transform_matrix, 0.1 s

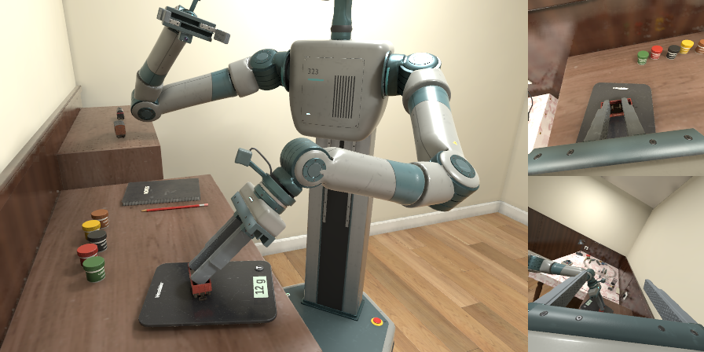R 500 -218 449, 72 69 -7, 68 -66 32, 128. L 823 -15 57, 48 -54 -69, -75 -67 0, 27. Camera 1275 323 436, -85 -40 -35, -43 90 0
right matrix: -0.171 0.675 0.717 0.500 0.280 -0.665 0.693 -0.218 0.945 0.319 -0.075 0.449; gripper: 0.128
left matrix: 0.462 -0.746 0.480 0.823 -0.514 -0.666 -0.540 -0.015 0.722 0.003 -0.692 0.057; gripper: 0.027

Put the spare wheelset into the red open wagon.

right matrix: -0.172 0.675 0.718 0.500 0.281 -0.665 0.692 -0.217 0.944 0.321 -0.075 0.449
left matrix: 0.462 -0.746 0.480 0.822 -0.514 -0.666 -0.540 -0.015 0.723 0.003 -0.691 0.056; gripper: 0.042
